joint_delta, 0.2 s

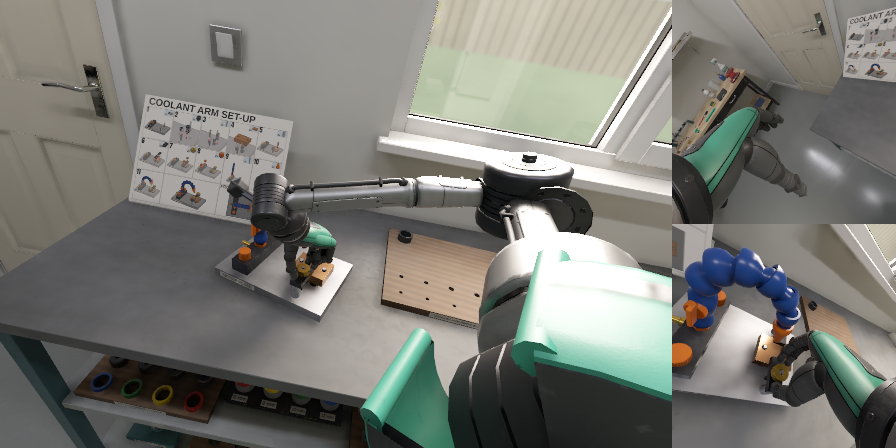R joints 123 80 -124 119 59 -102 129, 421 -440 81, 0 -1 -100, -2 -100 1, 34, tips 15 22 124, 24 71 125, 7 72 126, -10 40 66, -21 39 60. L joints 122 -3 -50 55 51 -112 45, 555 -38 488, 0 0 -100, -100 0 0, 96, tips 15 12 123, 21 -106 124, 4 -106 125, -13 -107 122, -28 -104 102. Torso joints 199. Base. Head -53 26. Camera 136 -74 487, 45 -72 -53, -79 -60 14

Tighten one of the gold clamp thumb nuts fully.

R500500500500500500501492t500504500i500495500m500494500r500500499l500500500 B500500500
